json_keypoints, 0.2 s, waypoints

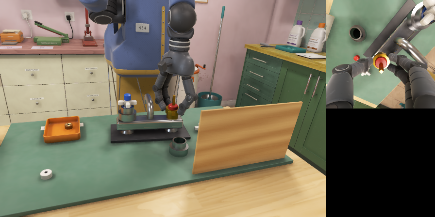R 710 -46 109, 0 0 -100, -83 -56 0, 37, tips 0 -31 176, 15 29 178, -15 29 178. Base. Camera 1365 -271 410, -88 26 -41, 25 97 6
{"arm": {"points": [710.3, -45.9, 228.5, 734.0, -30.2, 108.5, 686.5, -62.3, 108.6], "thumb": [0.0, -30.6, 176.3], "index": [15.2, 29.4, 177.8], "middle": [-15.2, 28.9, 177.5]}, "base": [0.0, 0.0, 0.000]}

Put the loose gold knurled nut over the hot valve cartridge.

{"arm": {"points": [710.6, -46.4, 224.2, 728.2, -34.8, 104.2, 692.8, -58.7, 104.3], "thumb": [0.0, -11.2, 169.9], "index": [15.2, 14.5, 173.6], "middle": [-15.2, 15.3, 173.3]}}
